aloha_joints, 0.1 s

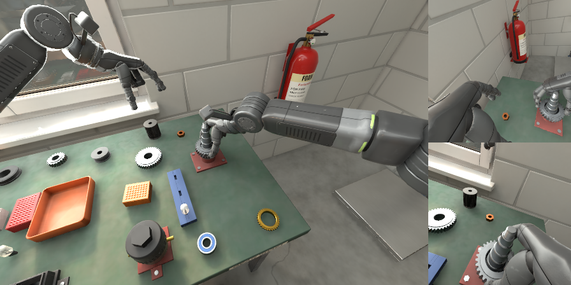R joints 106 13 -98 82 80 -43 55, 583 120 73, -17 33 -93, 89 46 0, 72, tips 14 4 124, 24 91 125, 6 91 125, -10 43 56, -22 42 51. L joints 106 58 -67 82 101 -75 15, 599 287 234, -11 -36 -93, -96 30 0, 96, tips 15 9 124, 24 -103 125, 6 -102 126, -10 -41 66, -21 -39 60. Torso joints 143. Base. Head 10 32. Camera 197 18 479, 69 15 -71, 17 -98 -4
[1.841, 1.015, -1.171, 1.436, 1.767, -1.302, 0.265, 1.00, 0.015, 0.009, 0.124, 0.024, -0.103, 0.125, 0.006, -0.102, 0.126, -0.010, -0.041, 0.066, -0.021, -0.039, 0.060, 1.857, 0.230, -1.715, 1.431, 1.392, -0.742, 0.964, 0.75, 0.014, 0.004, 0.124, 0.024, 0.091, 0.125, 0.006, 0.091, 0.125, -0.010, 0.043, 0.056, -0.022, 0.042, 0.051, 0.143, 0.000, 0.000, 0.000, 0.175, 0.558]

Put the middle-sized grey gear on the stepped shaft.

[1.842, 1.015, -1.171, 1.435, 1.766, -1.303, 0.265, 1.00, 0.015, 0.008, 0.124, 0.024, -0.103, 0.125, 0.006, -0.103, 0.126, -0.010, -0.041, 0.066, -0.021, -0.039, 0.060, 1.838, 0.228, -1.726, 1.428, 1.368, -0.724, 0.973, 0.59, 0.017, 0.046, 0.117, 0.022, 0.069, 0.124, 0.006, 0.071, 0.122, -0.010, 0.043, 0.056, -0.021, 0.041, 0.052, 0.143, 0.000, 0.000, 0.000, 0.175, 0.558]
